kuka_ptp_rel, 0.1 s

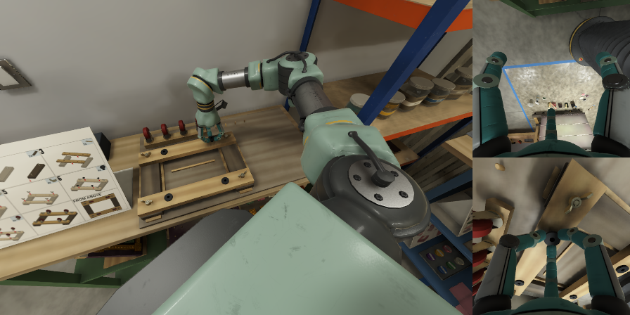R joints 86 49 -100 88 -119 92 37, 532 -320 79, 0 0 -100, -91 41 0, 21, tips 0 -18 146, 18 10 146, -14 9 146. L joints -11 121 12 122 -90 88 -81, 347 396 281, 0 0 -100, 0 -100 0, 142, tips 0 82 147, 71 -41 147, -71 -41 147. Torso joints 436. Base. Head -42 52. Camera 81 -50 604, 45 -42 -79, -68 -74 0

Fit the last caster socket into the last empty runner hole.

R: PTP_REL {A1 -0.38, A2 -0.08, A3 0.02, A4 -0.17, A5 -0.07, A6 -0.35, A7 0.10}
R: GRIP(5.5)
R: SET_index({index_x 2.1, index_y 1.3, index_z 1.0})
R: SET_middle({middle_x -1.6, middle_y 0.5, middle_z 0.9})
